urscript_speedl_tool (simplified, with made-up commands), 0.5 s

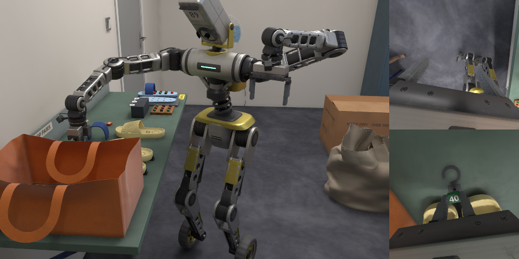R -464 633 1291, 0 100 0, 11 0 99, 27. L 257 363 1161, 0 100 0, -85 0 53, 110. Base. Camera 1486, 0 38 92, 100 0 0

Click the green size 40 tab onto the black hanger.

right: speedl(in_tool([0.001, 0.002, 0.035, 0.00, 0.00, 0.00]), a=5)
right: rq_move(255)
left: speedl(in_tool([0.000, 0.000, 0.000, 0.00, 0.00, 0.00]), a=5)
left: rq_move(0)
set_base([0.000, 0.000, 0.000])
